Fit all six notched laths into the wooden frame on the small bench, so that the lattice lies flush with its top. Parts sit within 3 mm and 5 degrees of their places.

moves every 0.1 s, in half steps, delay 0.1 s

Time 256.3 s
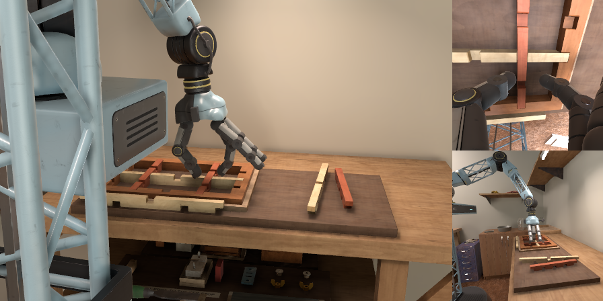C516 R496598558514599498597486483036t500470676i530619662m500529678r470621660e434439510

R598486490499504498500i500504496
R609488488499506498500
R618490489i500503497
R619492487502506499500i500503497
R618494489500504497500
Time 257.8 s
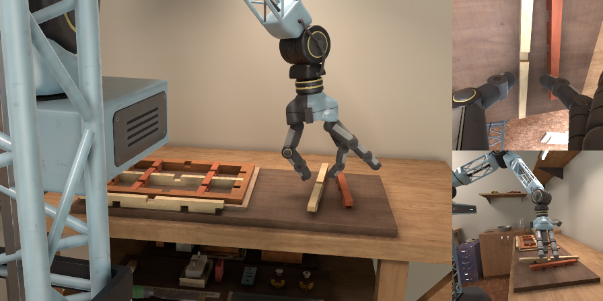C516 R555597551516599496595483475037t500470676i530616664m500529678r470624657e472449513

Ri500506495
Ri500509492m500499500
R500510500t500504500m500495500
R500528500t500507500m500492500
R502540499t500510500m500490500e503530513
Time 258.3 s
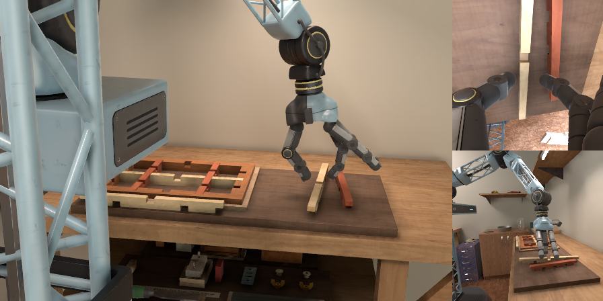C516 R555598551517599496595483475035t500470676i530619662m500528678r470624657e472449513

R502536499t500511500m500489500e502528512
R500526500t500503499m500494498e504520507
R500514500t500512496i500502498m500481492r500496504
Rt500520491i500499501m500469484r500494505
Rt500526488i500495504m500463480r500493506
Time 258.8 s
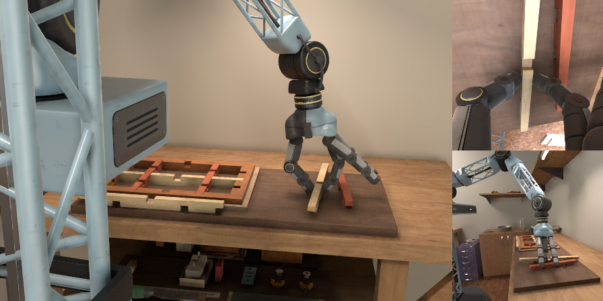C516 R555606551517599496595483475012t500480675i530619662m500516677r470624658e473455515

R500502500i500494504r500492506
Ri500493505r500492506
Ri500493505r500492506
Ri500492505r500492505
Ri500495503r500492505
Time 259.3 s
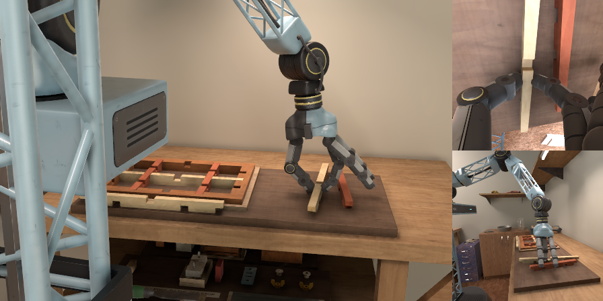C516 R555606551517599496595483475009t500482675i530609669m500514676r470611668e474455515

Rr500492505
Ri500496502r500492505
hold
hold
R500492500i500496502r500498501
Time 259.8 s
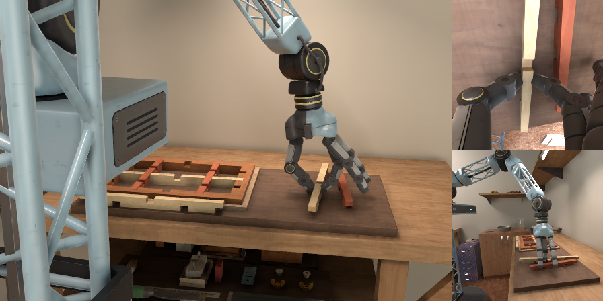C516 R555606551517599496595483475009t500482675i530602673m500514677r470600675e474455515

R500482500
R500462500
R498450501i500497501r500499500
R487452506500492500500
R469468510500480500500
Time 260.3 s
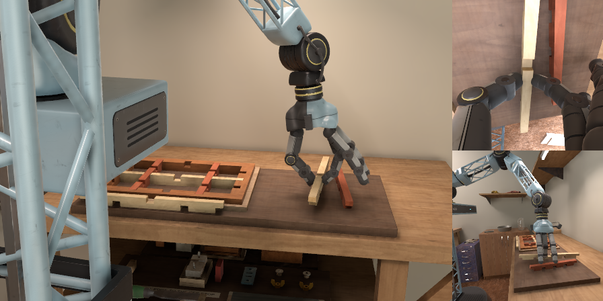C516 R555599551517598496595483475009t500482675i530598675m500514677r470598675e472450514

R445478522500464500500i500498501r500497501
R425484528500450503500
R406486536500438503500
R394490541500428503500
R385492546501422504500
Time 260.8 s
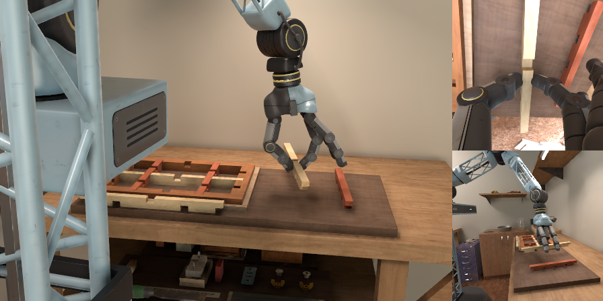C516 R538593558516599502598484514009t500482675i530595676m500514677r470595676e466438508

R382494545501422504500
R385496546501422504500
R383500544498422504500
R383500547498422504500
R388502546500424503500
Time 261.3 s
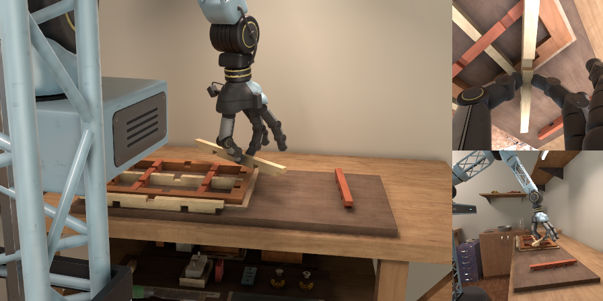C516 R511593569510599510571486569009t500482675i530595676m500514677r470595676e465432505

R399504541500432503500
R414508534500442503500
R438510525500458503500
R458512519500472503500
R478516511500484503500
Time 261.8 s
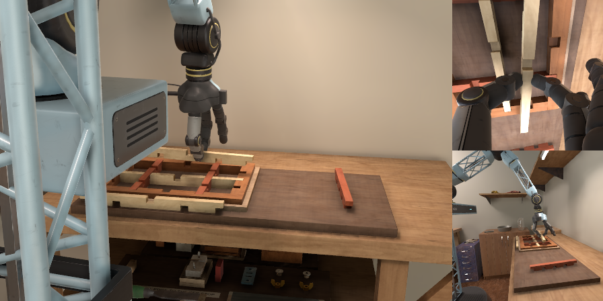C516 R486595579502599512521488597009t500482675i530595676m500514677r470595676e464433506

R487520503498492501500
R496514501
R497506500501500502500
R500500500
hold
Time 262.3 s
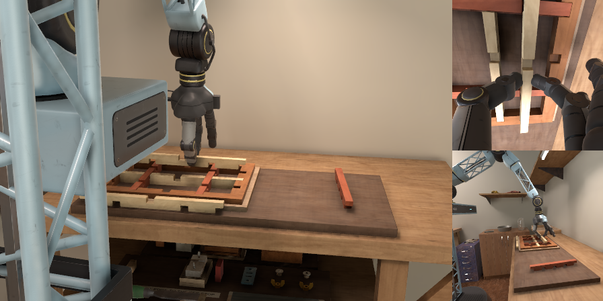C516 R484598580500599512516489598009t500482675i530595676m500514677r470595676e465435507

hold
hold
R502502499500498497500
R503506497503498495500
R502510499505498493500
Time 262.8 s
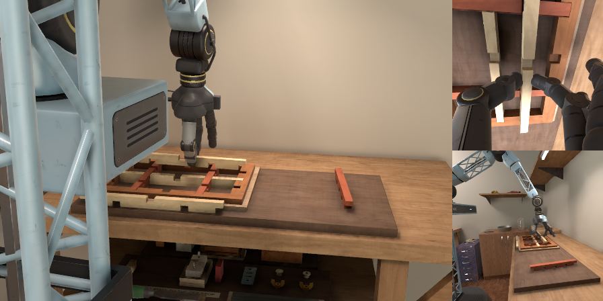C516 R484598580501599512515488598009t500482675i530595676m500514677r470595676e464435507

R502512499503500495500
R502512499502500496500
R500512500500500497500
R500510500500500497500t500525487m500465481
R500510500
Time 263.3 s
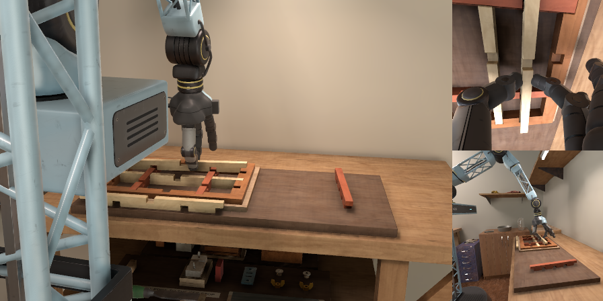C516 R484601580505599514515485598009t500482675i530595676m500514677r470595676e462437508

R499510498
R497506500
R496504501500500503500
R497504500
R502508499500500503500
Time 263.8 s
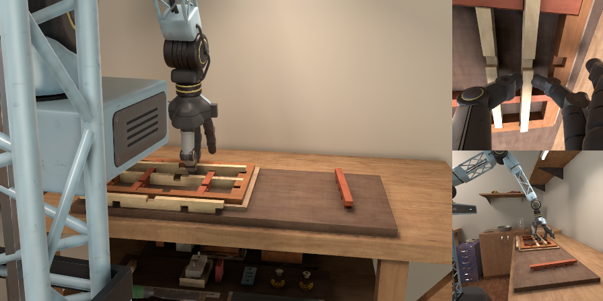C516 R484603580505599514515485598009t500482675i530595676m500515677r470595676e462438509

R502510499
R503510500501500502500
R503510500501500502500
R502510499
R502508499
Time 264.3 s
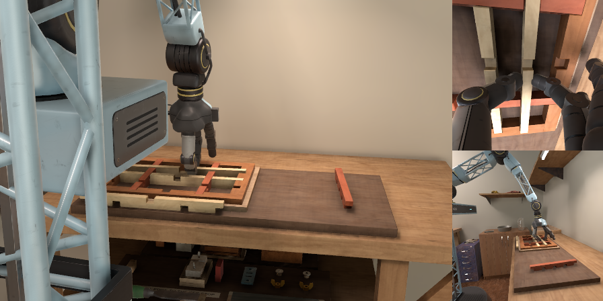C516 R484606580503599515515485598009t500482674i530595676m500515677r470595676e465440510

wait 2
Rt500520491m500471486
Rt500508497m500488496
Rt500499500m500499500
R500502500m500501500
Rt500499500
hold
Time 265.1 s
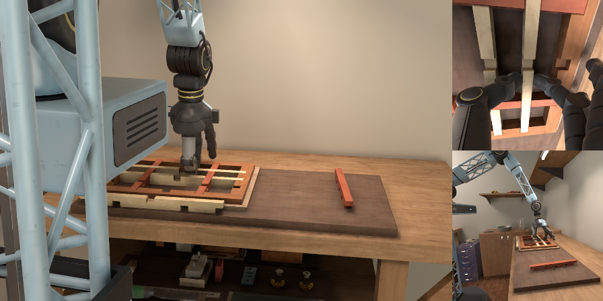C516 R484606580503599515515485598013t500481675i530595676m500517677r470595676e465440510

Rt500498500m500501500
Rt500497500m500502500
Rt500497499m500502499
Rt500498500i500504498m500502500r500504498
R500498500t500500501i500516491r500516492
Rt500500501i500517491r500517491
R502494499t500500501i500516490m500501501r500516490
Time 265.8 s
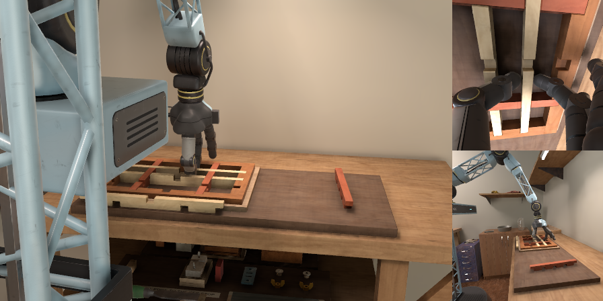C516 R484606580503599515515485598019t500477675i530604672m500520677r470605672e465440510

R502492499t500499501i500514490m500501501r500512491
R500482500i500510492m500501501r500512491
R500470500i500508493r500509493
R499462493i500504496
R495466478501500502500i500505496r500502498
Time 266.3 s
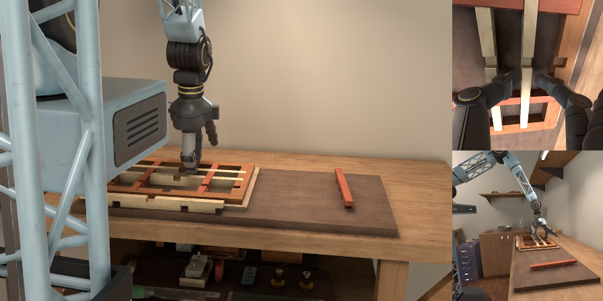C516 R484603580503599515515485598022t500476676i530621661m500521678r470622659e464438509

R489474458
R484482436503500500500r500502498
R477484415504500499500i500501499
R472486396507500499500
R470490385507500499500
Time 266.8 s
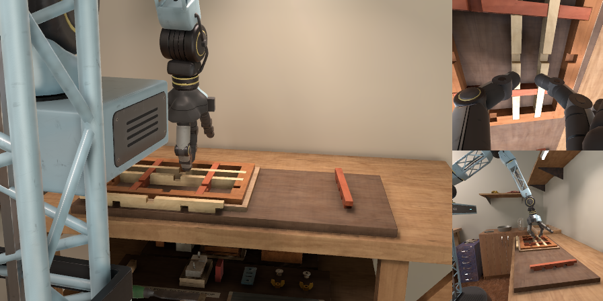C516 R480596565503598518515482597022t500476676i530625657m500521678r470622659e465424499

R469492380507500499500r500503497
R468496386504500499500
R472498396504500499500
R477500413503500500500
R483504429503500500500
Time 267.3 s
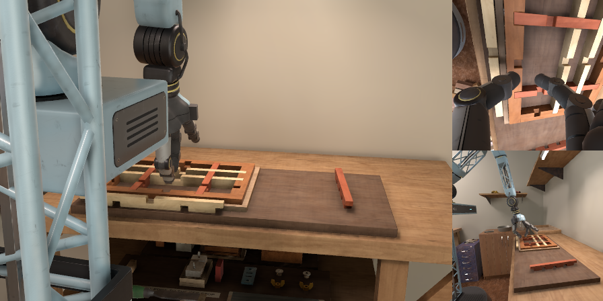C516 R473595540504597524515476596022t500476676i530625657m500521678r470622659e466416492

R488510450
R491516471
R496516485
hold
hold
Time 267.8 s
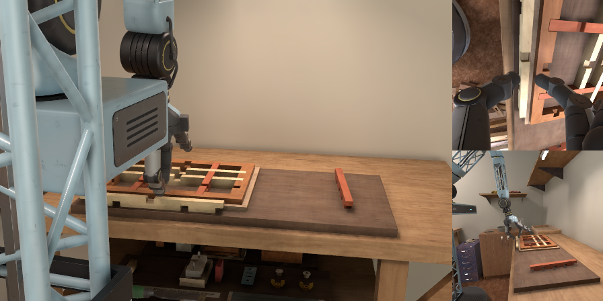C516 R470597528504597525515474596022t500476676i530625657m500521678r470622659e469417491

hold
hold
R501518502e517516512
R503534503e523532522
R504538502e519534526
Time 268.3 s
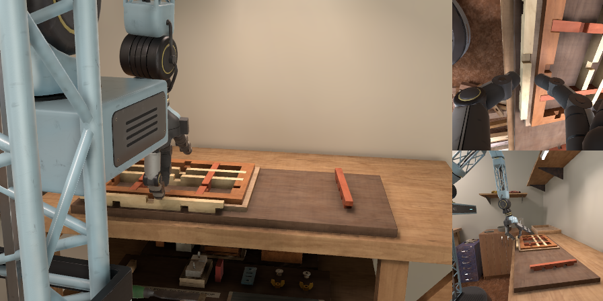C516 R470601528504597525515475596022t500476676i530625657m500521678r470622659e471420494

R501526502e510524518
R499514498e505514512
R500510497503502500500e504510507
R499506493501504502500m500501500e498504504
R497504487500506500500e497502503
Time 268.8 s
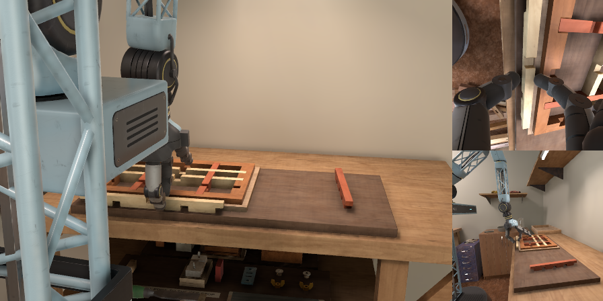C516 R470605528504596526516474595021t500476676i530625657m500520678r470622659e472423496

R498502488499506498500m500502500
hold
R500504500
R500504503m500499500
R500506503
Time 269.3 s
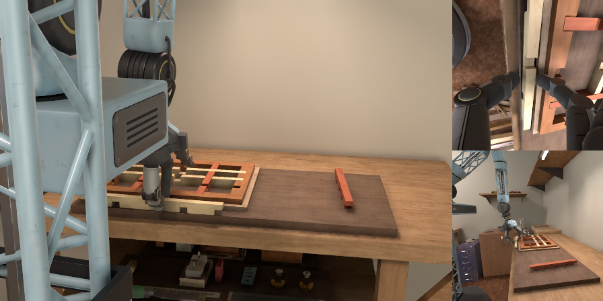C516 R470605527505597525518474595023t500476676i530625657m500523678r470622659e471423497

R500506503
hold
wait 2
Rt500504500m500498501r500503497
Rt500506500m500496501
Rm500496500
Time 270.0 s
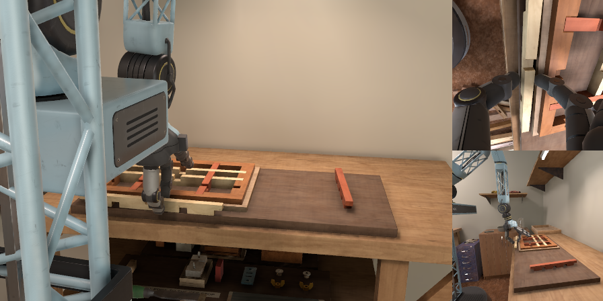C516 R470606527505597526518474595019t500478676i530625657m500520678r470622660e471424498

R500502500t500506500m500494500r500503497
Rt500501499m500498499
Rt500510496i500497503m500483493r500501499
Rt500519491i500493506m500470485r500498502
Rt500524488i500493506m500462480r500494505
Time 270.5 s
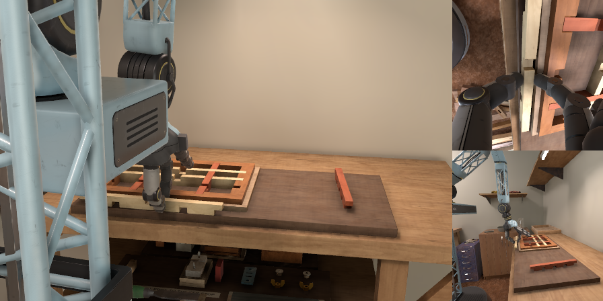C516 R470606527505596526518474595013t500482676i530624657m500518678r470621661e471424498

Rt500525488i500492506m500463480r500492506
Rt500525487i500492506m500463479r500492506
Ri500492506r500494504
Ri500492505r500494504
Ri500492505r500495503
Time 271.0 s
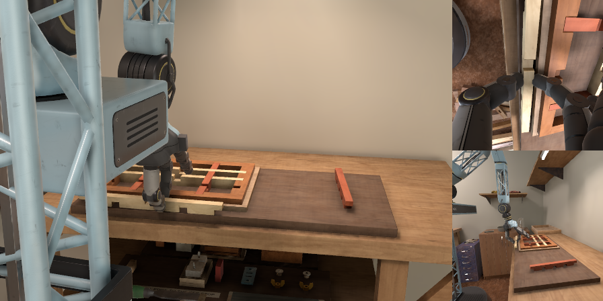C516 R470606527505597525518474595009t500483675i530612667m500516677r470611668e471425498

Ri500493504r500495503
R500492500i500492504r500496502
R500480500r500496502
R500462500i500494503m500463480r500496502
R502452506498500501500i500494503r500495502
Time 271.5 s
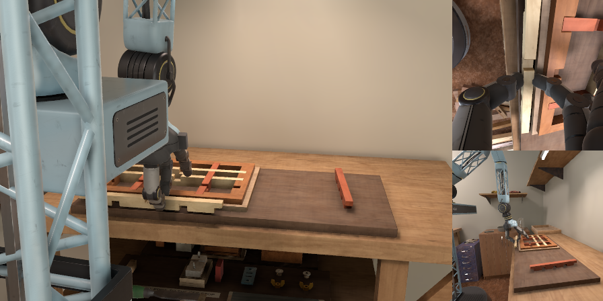C516 R470604527505597526518474595009t500484675i530600674m500516677r470603673e470421495

R517462546495498504500
R534482591491496505500r500496502
R544498619488496505500r500496502
R541500616487496503500
R529496582491498502500
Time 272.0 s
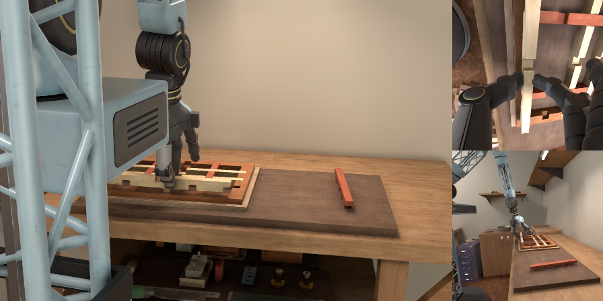C516 R475598542502598520517480596009t500484675i530595676m500516677r470597675e469420494

R517496546
R508498516500500500500
R503500503
hold
hold
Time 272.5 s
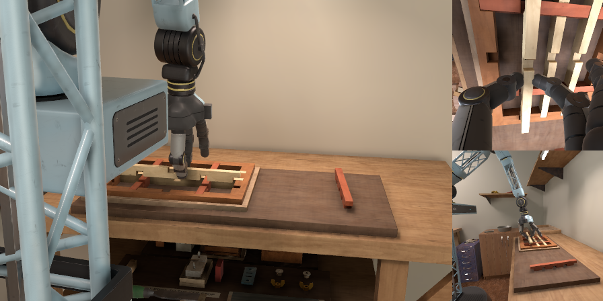C516 R480597554501599516516484597009t500484675i530595676m500516677r470595676e468423497

hold
hold
R502504499502500499500
R500508497502500496500
R502512496502500496500
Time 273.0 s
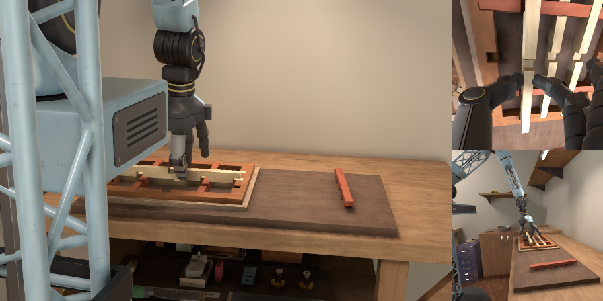C516 R480598553502599517516483597009t500484675i530595676m500516677r470595676e468423498

R500512497502498496500
R502512499
R499510498500500497500
R498510501
R497512500
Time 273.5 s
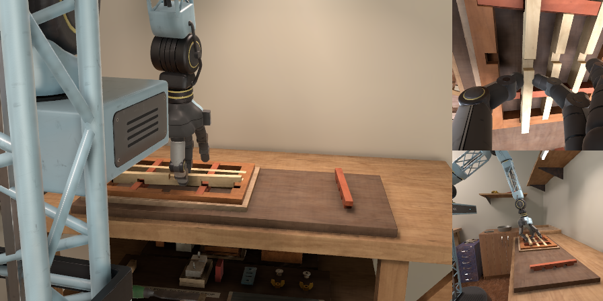C516 R480601553505598517515482597009t500484675i530595676m500516677r470595676e465426500

R500512500
R500508500
R496504501
R496504501
R499506498500500503500
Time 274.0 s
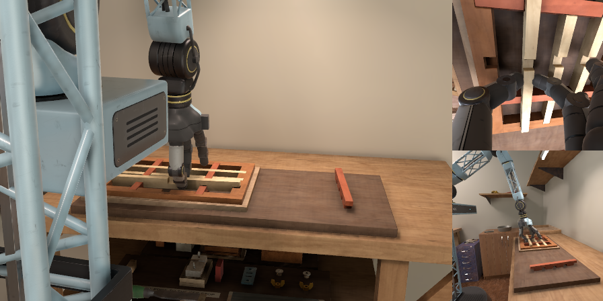C516 R479603553505598517515482597009t500484675i530595676m500516677r470595676e465427501

R502508499
R504510499501500504500
R503512500
R502512499
R502508499
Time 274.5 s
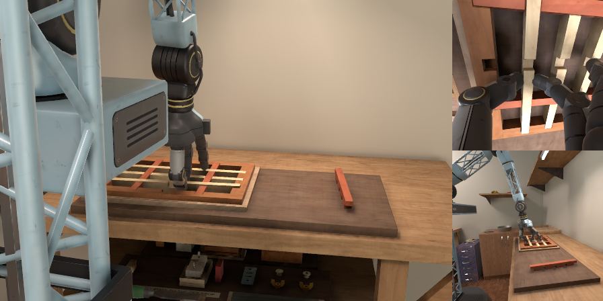C516 R480606553503598518515482597009t500484675i530595676m500516677r470595676e469429502

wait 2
Rt500519491m500471486
Rt500507498m500490497
Rt500499500m500500501
Rm500501500
R500502500
Rt500499500m500500499
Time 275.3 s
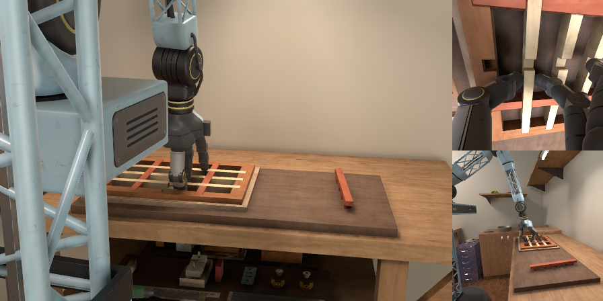C516 R480606553503598518515482597014t500482675i530595676m500519678r470595676e469430502

Rt500497499m500501499
Rt500496499m500502499
hold
Rt500497500i500504498m500503500r500504498
R500498500t500492501i500516491m500506501r500516491
R500496500t500488502i500522487m500508501r500522487
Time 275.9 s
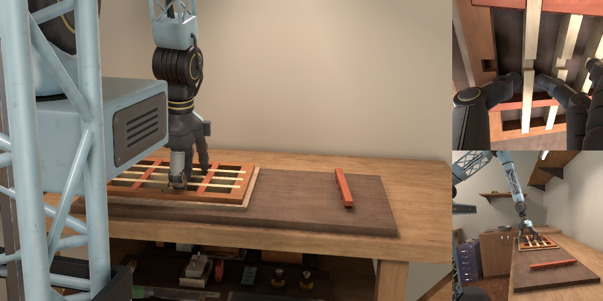C516 R480606553503598518515482597022t500478674i530600674m500523677r470600674e469430502

R500492497t500486502i500519488m500506501r500518488
R500484497t500488502i500514490r500514490
R500470497t500490501i500509493r500509493
R507464496500504500500t500491501r500506495
R522468498500510500500i500503497m500501500
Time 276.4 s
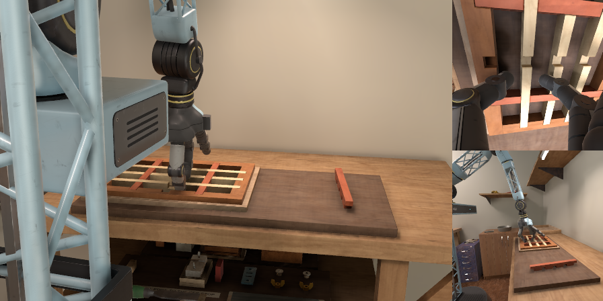C516 R480602553503598518515482597040t500465676i530622659m500528678r470623658e469427500

R544478500500520500500t500503500
R565484501500530500500t500506499r500503497
R587486499500542500500i500503497
R607488498500550500500t500504500i500504496
R617490497500556500500
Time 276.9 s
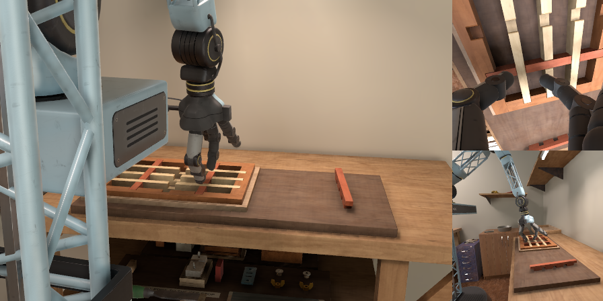C516 R498597552507598516543482588038t500467676i530622660m500529678r470622660e471424497

R622492498500558500500
R621492496499558498500i500503497
R620494497499558498500
R618496499499558498500
R622496498499558498500
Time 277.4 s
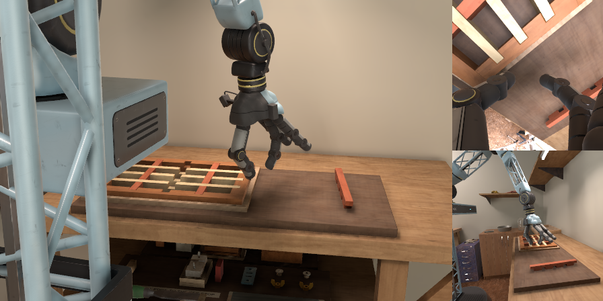C516 R528595551514599510581483555037t500469676i530621660m500529678r470622660e475429500

R622498498499556498500i500503497
R622500498500556500500
R617502497502554499500
R607502498500550497500i500503497e517558530
R590504499500542497500e512554527
